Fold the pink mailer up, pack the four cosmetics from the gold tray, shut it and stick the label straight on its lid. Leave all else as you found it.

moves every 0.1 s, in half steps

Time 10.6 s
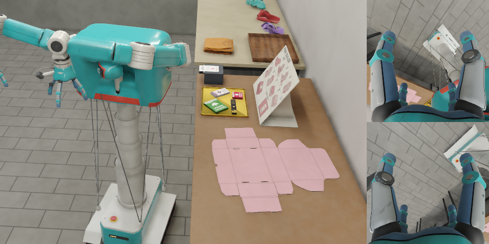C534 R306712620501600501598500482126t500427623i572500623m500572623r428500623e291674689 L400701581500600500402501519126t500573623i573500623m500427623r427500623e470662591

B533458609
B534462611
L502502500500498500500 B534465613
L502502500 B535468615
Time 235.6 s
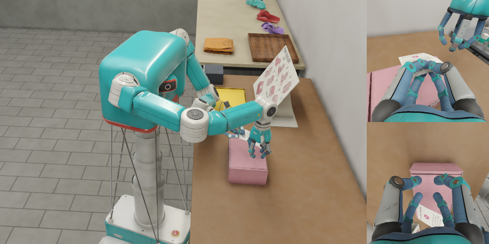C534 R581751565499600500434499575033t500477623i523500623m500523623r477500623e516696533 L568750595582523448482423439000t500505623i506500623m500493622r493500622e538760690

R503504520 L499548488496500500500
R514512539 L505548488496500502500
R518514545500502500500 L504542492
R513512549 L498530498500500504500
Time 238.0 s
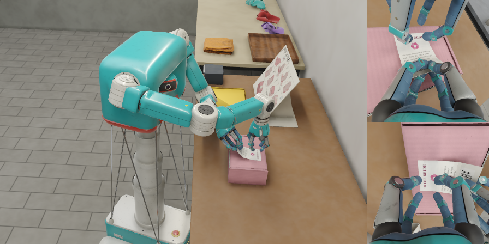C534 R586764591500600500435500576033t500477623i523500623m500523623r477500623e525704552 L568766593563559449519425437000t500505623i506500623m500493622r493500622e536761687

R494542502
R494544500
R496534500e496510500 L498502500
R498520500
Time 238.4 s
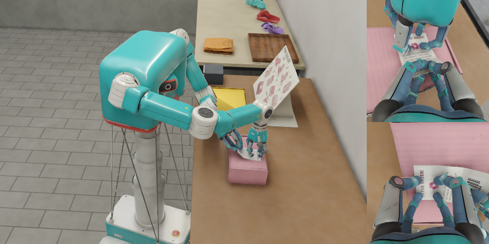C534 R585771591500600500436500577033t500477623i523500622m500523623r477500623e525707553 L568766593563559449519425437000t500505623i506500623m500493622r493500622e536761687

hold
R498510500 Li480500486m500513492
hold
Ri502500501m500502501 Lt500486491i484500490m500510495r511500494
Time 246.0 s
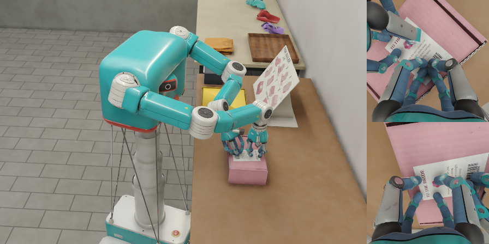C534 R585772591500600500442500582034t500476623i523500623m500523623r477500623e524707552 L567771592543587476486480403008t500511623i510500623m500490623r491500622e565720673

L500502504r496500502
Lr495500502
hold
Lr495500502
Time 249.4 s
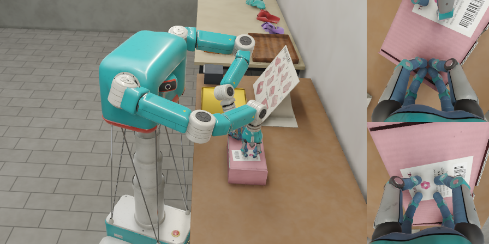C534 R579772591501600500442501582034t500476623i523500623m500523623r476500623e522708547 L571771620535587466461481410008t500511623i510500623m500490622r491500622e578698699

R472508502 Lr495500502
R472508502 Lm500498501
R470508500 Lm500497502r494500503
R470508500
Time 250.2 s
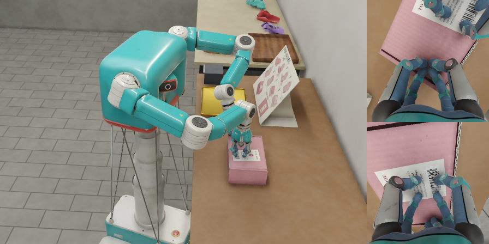C534 R568772592501600500442501582034t500476623i523500623m500523623r476500623e519709540 L571771620535587466461481410008t500511623i510500623m500490623r491500622e578698699

Rt500501499 L500504500r492500503
R492506500
Lm500497502r492500504
Rt500500501m500500501
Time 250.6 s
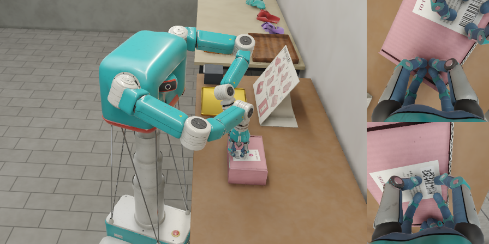C534 R566772592501600500442500582034t500477622i523500623m500524622r476500623e518709539 L571771620535587466461481410010t500511623i510500623m500488623r490500622e578698700

R496502500t500494501i506500501m500505501r495500501 L498500502t500505500i506500500m500492501r487500503
R494482494t500486501i514500501m500513501r484500501 L498484504t500513500i514500500m500482500r476500502
R495458484t500475500i522500500m500521500r472500500 L499462510t500521501i522500501m500474499r465500500
R488442459t500473500i527500500m500526500r471500499 L501448526t500526500i527500500m500474499r467500497
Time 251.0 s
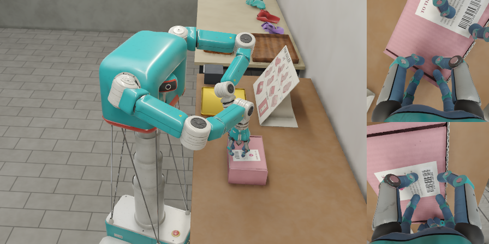C534 R566768590500600500442500582056t500465624i534500624m500534624r465500624e517707537 L571767621535587466461481410033t500522623i521500623m500475624r472500625e578695701

R479442437t500473499i529500499m500529499r472500499e473456446 L502444540t500527500i529500500m500475499r476500497
R478440421t500474499i529500499m500530499r474500499 L503442548t500528500i530500500m500475500r480500499
R477440415t500480500i523500499m500523499r480500500 L505440554t500528500i530500500m500473500r479500500
R475440412t500488500i514500499 L503440556t500523500i528500499m500474499r478500500
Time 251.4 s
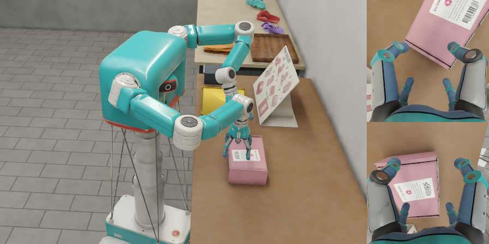C534 R562754574500600500442500582122t500432623i567500624m500567623r432500623e509698524 L572753631535587466461481410097t500556624i554500624m500445624r443500623e578684713

R475440414t500495500 L503440556i518500499m500482499r484500500
R475440414 L505440556t500509499
R476444419 L503446552i503500500
R485466449 L500468532
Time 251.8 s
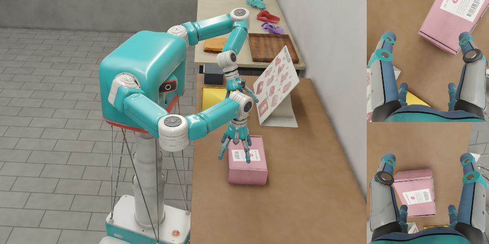C534 R557741555500600500442500582126t500427623i573500623m500573623r427500623e498691513 L573740643535587466461480410126t500572623i573500623m500427623r427500623e573674728

R495490484
L502502500
R500502502
hold
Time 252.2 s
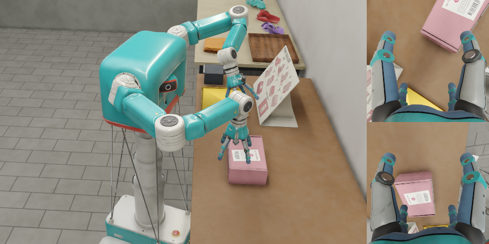C534 R556740553500600500442500582126t500427623i573500623m500573623r427500623e496690512 L574739644535587466461481410126t500573623i573500623m500427623r427500623e573673729

hold
R498502502
hold
R498502502
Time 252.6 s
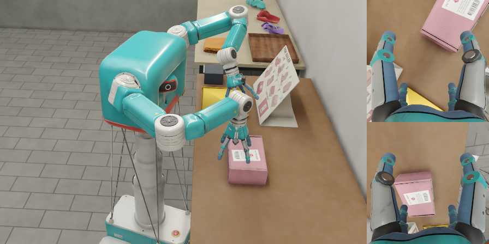C534 R556740553500600500442500582126t500427623i573500623m500573623r427500623e496690512 L574739644535587466461481410126t500573623i573500623m500427623r427500623e573673729

hold
hold
hold
hold
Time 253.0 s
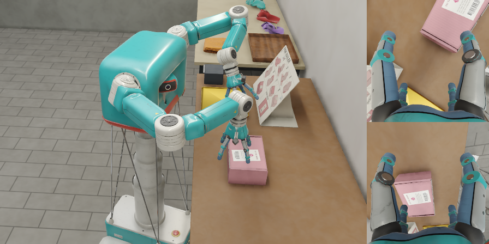C534 R556740553500600500442500582126t500427623i573500623m500573623r427500623e496690512 L574739644535587466461481410126t500573623i573500623m500427623r427500623e573673729

hold
hold
hold
hold
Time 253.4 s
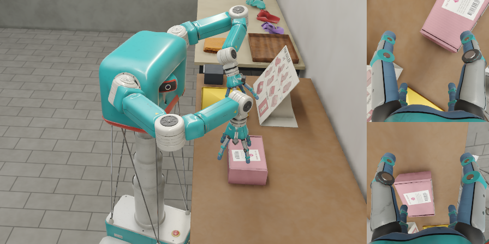C534 R556740553500600500442500582126t500427623i573500623m500573623r427500623e496690512 L574739644535587466461481410126t500573623i573500623m500427623r427500623e573673729

hold
hold
hold
hold
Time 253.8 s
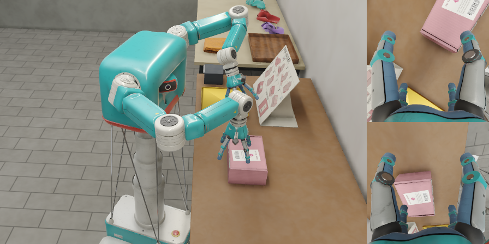C534 R556740553500600500442500582126t500427623i573500623m500573623r427500623e496690512 L574739644535587466461481410126t500573623i573500623m500427623r427500623e573673729

hold
hold
hold
hold
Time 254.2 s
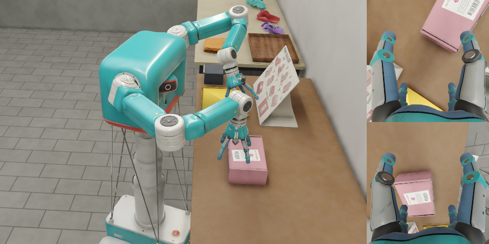C534 R556740553500600500442500582126t500427623i573500623m500573623r427500623e496690512 L574739644535587466461481410126t500573623i573500623m500427623r427500623e573673729

done
